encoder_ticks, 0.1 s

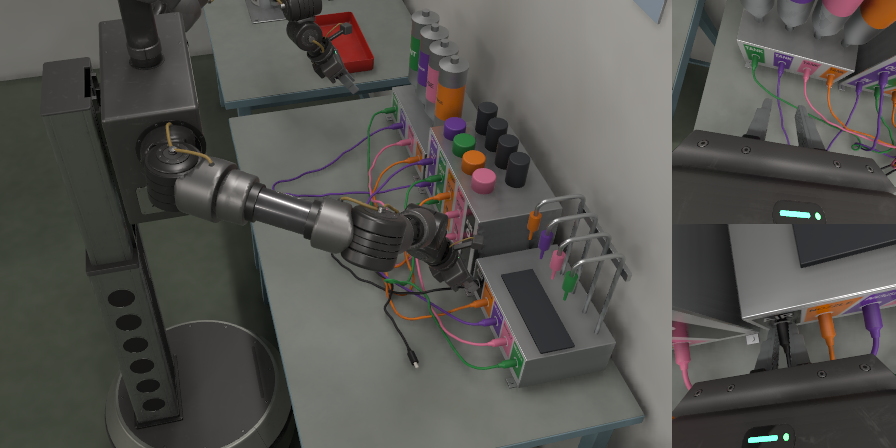R joints 85 35 -121 85 -31 -27 -46, 669 -295 58, 58 1 -82, 2 -100 0, 15. L joints 111 45 -124 128 -59 -33 -14, 533 299 222, 58 0 -82, 0 -100 0, 34. Torso joints 787. Base. Camera 113 -1380 1420, 16 69 -70, 97 -22 -1
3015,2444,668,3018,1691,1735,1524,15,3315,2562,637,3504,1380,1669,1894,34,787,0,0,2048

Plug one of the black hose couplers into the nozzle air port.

3014,2420,677,2960,1677,1779,1523,0,3310,2560,638,3491,1385,1675,1883,34,787,0,0,2048
